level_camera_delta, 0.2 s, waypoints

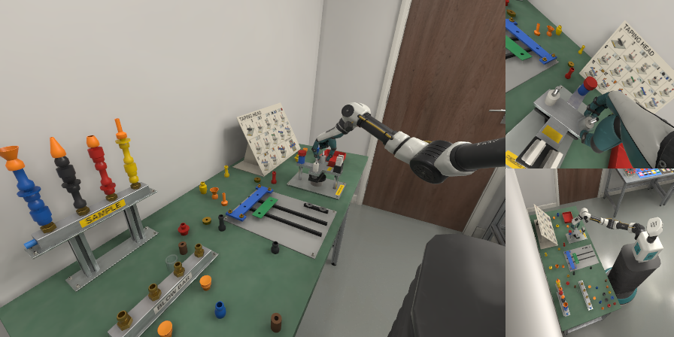R 299 397 898, 0 100 -2, -89 1 46, 25, tips 15 28 124, 24 68 125, 6 67 125, -10 43 56, -22 42 51. Base. Camera 510, -1 44 90, 100 1 0

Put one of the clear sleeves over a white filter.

R500500500499501500499t500499500i500501500m500501500r500500500l501500500 B500500500
